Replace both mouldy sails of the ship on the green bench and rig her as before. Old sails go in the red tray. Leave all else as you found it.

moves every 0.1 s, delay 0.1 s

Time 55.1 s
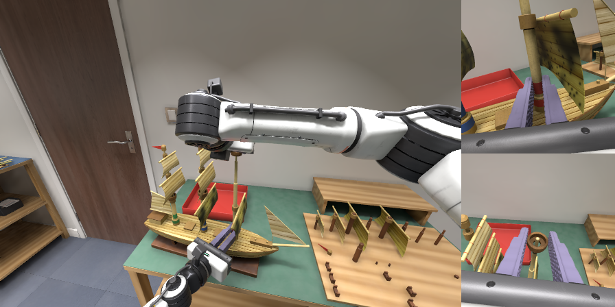C524 R502541368525550583596501471034e560515305 L503618368556509582583500444015e416604255

R510471499e509483493
R521486498500499500500e523483491
R532504495500498500500e536494493
R538520494500497500500e544508495
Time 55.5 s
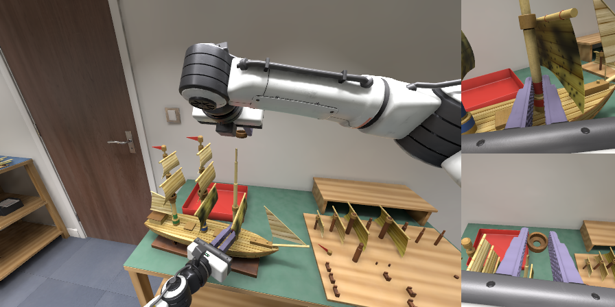C524 R507530368524550583596501472034e564508302 L503618368556508582583500444015e417604255

R540531494499497500500
R538537494499497499500
R536539494500497499500
R534541494500497500500
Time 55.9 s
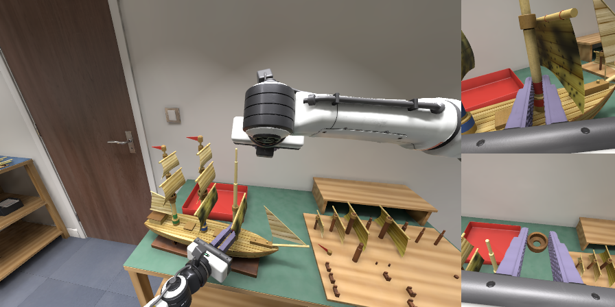C524 R526544364519550585597500477034e589517297 L502618368556509582583500444015e417604255

R533542494499496500500
R532542495499496499500
R531543495500496499500
R531543494500496500500
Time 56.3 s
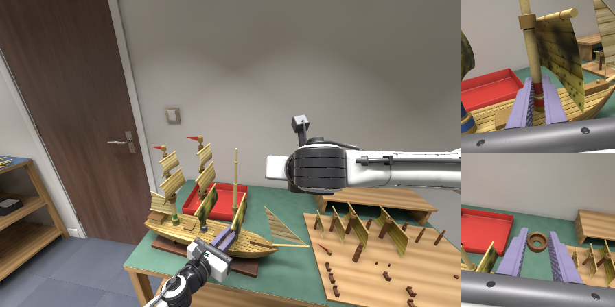C524 R539560362515550585598500483034e602526291 L502618368556509582583500444015e416604255

R532542493499496500500
R532542493499496500500
R531543492500496500500
R531543491500496499500
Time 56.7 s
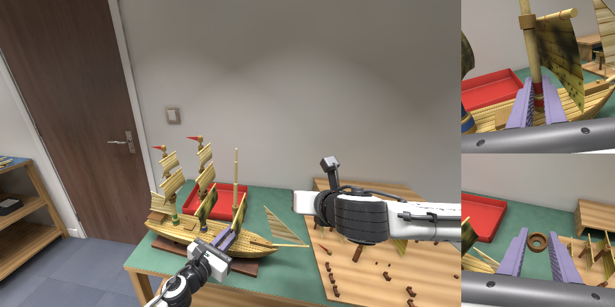C524 R553579359510550586599500489034e617536278 L502618368556509582583500444015e416604255

R531542491500496499500
R531542490500496500500
R531542489500496500500
R531541488500496500500
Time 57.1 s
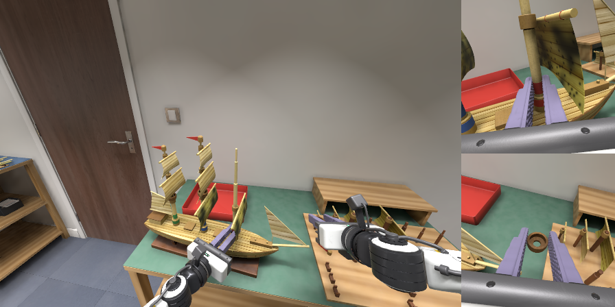C524 R568601354504550587600499496034e628544258 L502618368556509582583500444015e417604255

R531541488500497500500
R530542487500498500500
R530543487500498500500
R529542488500498500500
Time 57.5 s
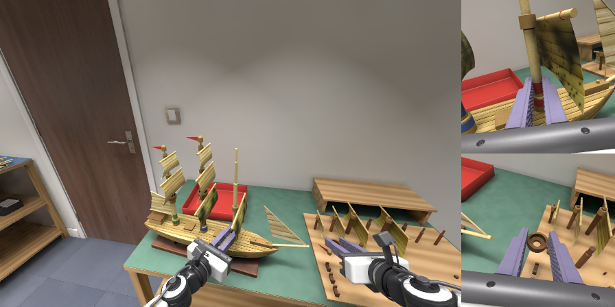C523 R580617349501550587600499500034e630545250 L502618368556509582583500444015e417604255

R528542488
R522536490500499499500
R516526493
R509515496
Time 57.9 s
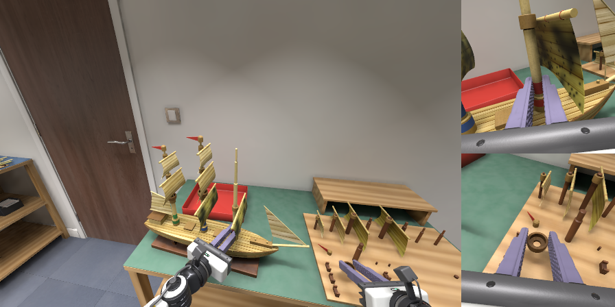C524 R592635343498549587600499503034e630547250 L502618368556509582583500444015e416604255

R503505498
hold
hold
hold
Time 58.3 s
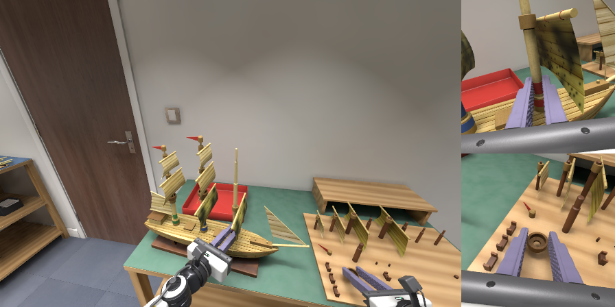C524 R594639342499550587600498503034e630548251 L503618368556509582583500444015e417604255

hold
R500500501
hold
R500499501
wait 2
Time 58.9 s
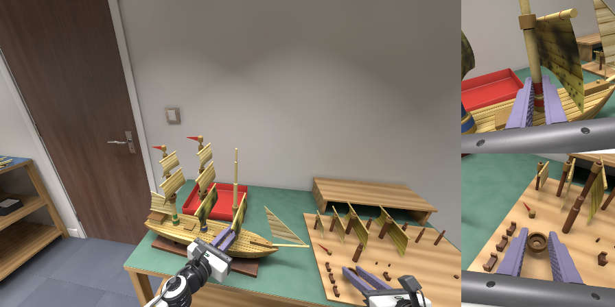C524 R594639342499550587600498503034e630548251 L503618368556509582583500444015e417604255

hold
R500509500
R500516500
R500514500
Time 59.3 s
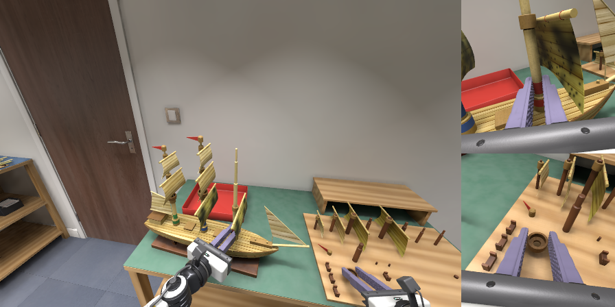C523 R594642342499549587600498503034e630548252 L503618368556509582583500444015e417604255

R500508500
R500504499
hold
hold
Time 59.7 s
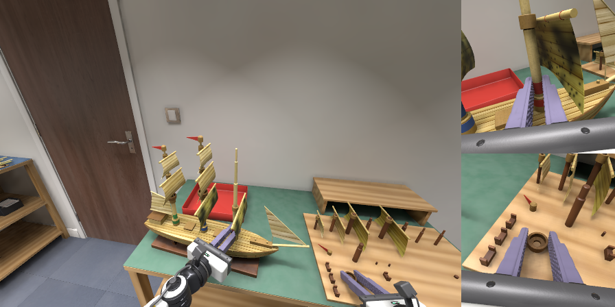C524 R594645342499550587600498503034e629551255 L503618368556509582583500444015e417604255

hold
R500500500500500500513
hold
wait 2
R500494495
